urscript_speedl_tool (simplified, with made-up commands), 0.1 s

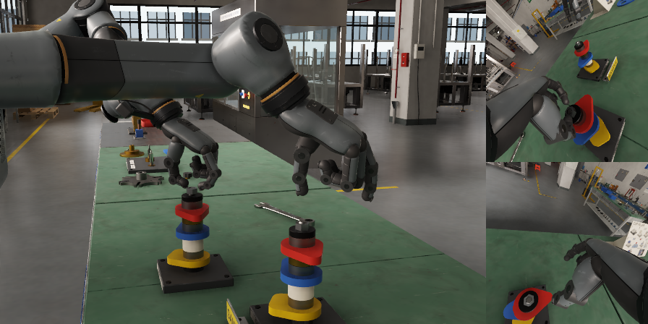R 123 175 680, 5 97 25, 93 4 -37, 48, tips 17 2 123, 27 90 125, 6 43 75, -13 40 67. L -92 241 949, 0 100 -1, -95 0 31, 12, tips 17 -27 108, 26 -66 109, 6 -44 75, -13 -40 66. Base. Camera 415, 0 20 98, 100 0 0

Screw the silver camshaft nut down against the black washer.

right: speedl(in_tool([0.000, 0.000, 0.000, 0.00, 0.00, 0.00]), a=5)
right: rq_move(129)
right: set_thumb([0.000, 0.000, 0.000])
right: set_index([0.000, 0.000, 0.000])
right: set_middle([0.000, 0.000, 0.000])
right: set_ring([0.000, 0.000, 0.000])
left: speedl(in_tool([0.000, 0.013, 0.002, 0.03, -0.03, -2.17]), a=5)
left: rq_move(223)
left: set_thumb([0.000, 0.000, 0.000])
left: set_index([0.000, 0.000, 0.000])
left: set_middle([0.000, 0.000, 0.000])
left: set_ring([0.000, 0.000, 0.000])
set_base([0.000, 0.000, 0.00])
